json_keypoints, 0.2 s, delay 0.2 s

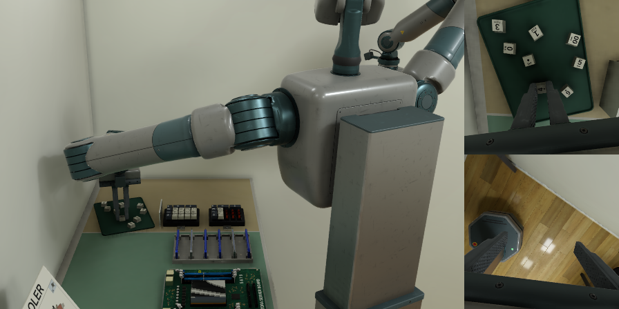R 394 -456 322, 0 0 -100, 0 -100 0, 128. L 635 389 23, 0 0 -100, -23 -97 0, 18. Base. Camera -914 805 889, 82 -43 -38, -46 -89 2
{"right": {"points": [393.8, -455.9, 442.4, 393.5, -381.7, 322.5, 393.6, -529.7, 322.2]}, "left": {"points": [635.1, 388.7, 142.7, 630.5, 370.5, 22.7, 639.0, 407.1, 22.7]}, "base": [0.0, 0.0, 0.000]}

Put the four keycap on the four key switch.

{"right": {"points": [393.6, -456.1, 442.4, 393.4, -381.8, 322.6, 393.4, -529.8, 322.2]}, "left": {"points": [613.1, 347.4, 198.7, 608.1, 330.7, 78.7, 617.5, 364.4, 78.7]}, "base": [0.0, -0.1, 0.000]}
